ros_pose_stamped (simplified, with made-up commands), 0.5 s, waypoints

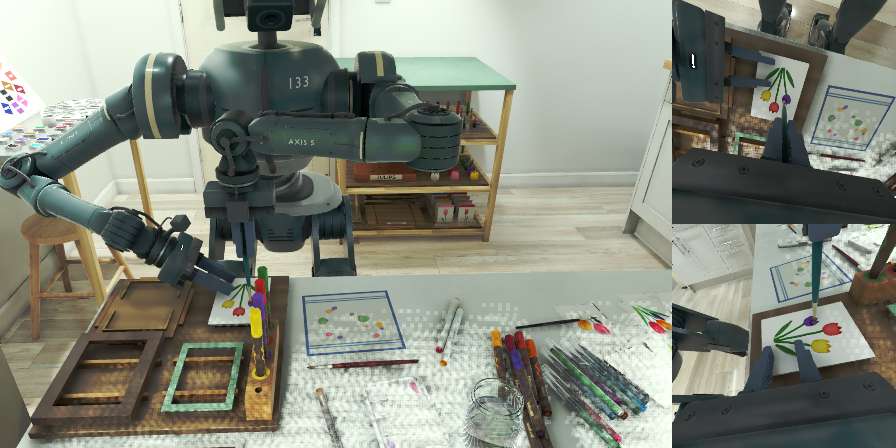R 274 -83 38, 0 83 -56, 100 0 0, 30. L 327 -34 143, 0 0 -100, 0 100 0, 7. Base. Camera 1084 92 601, -88 4 -48, 4 100 0
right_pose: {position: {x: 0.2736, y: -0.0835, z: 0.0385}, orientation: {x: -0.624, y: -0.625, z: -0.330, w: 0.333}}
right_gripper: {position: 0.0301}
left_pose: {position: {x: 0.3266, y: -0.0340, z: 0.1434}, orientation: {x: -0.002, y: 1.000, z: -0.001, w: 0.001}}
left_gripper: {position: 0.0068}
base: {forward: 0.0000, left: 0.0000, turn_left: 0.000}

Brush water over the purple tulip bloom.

right_pose: {position: {x: 0.2733, y: -0.0844, z: 0.0343}, orientation: {x: -0.627, y: -0.626, z: -0.324, w: 0.331}}
left_pose: {position: {x: 0.3251, y: -0.0238, z: 0.1425}, orientation: {x: -0.002, y: 1.000, z: -0.002, w: 0.001}}
left_gripper: {position: 0.0005}
base: {forward: -0.0001, left: 0.0000, turn_left: 0.000}
